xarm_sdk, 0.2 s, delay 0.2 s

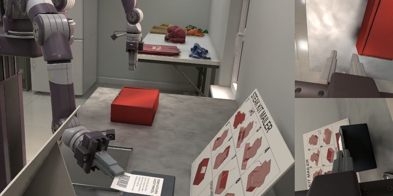R 488 -638 82, 77 -61 -19, -23 2 -97, 1. L 406 150 157, 1 1 -100, -4 -100 -1, 30. Base. Camera 611 -1359 526, -8 94 -32, 99 11 6
right.set_servo_cartesian([487.5, -637.6, 81.7, -101.2, -7.1, -127.0])
right.set_gripper_position(10)
left.set_servo_cartesian([406.3, 150.0, 156.5, -179.6, -0.6, -2.1])
left.set_gripper_position(272)
base.move(0.0, 0.0, 0.0)

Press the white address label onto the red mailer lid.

right.set_servo_cartesian([486.7, -637.1, 80.5, -101.6, -7.3, -126.9])
right.set_gripper_position(0)
left.set_servo_cartesian([406.2, 150.1, 156.5, -179.6, -0.6, -2.1])
base.move(0.0, -0.2, 0.0)
